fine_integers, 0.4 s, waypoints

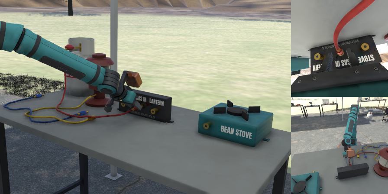R 672 -461 64, 74 -21 -63, 28 96 0, 44. Base. Camera -694 -1003 521, 91 33 -27, 35 -94 3
67191,-46059,6390,3155,22409,-1501,4408,0,0,0

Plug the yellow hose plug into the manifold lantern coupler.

63433,-43870,13773,3173,22491,-1486,4408,3,-1,0
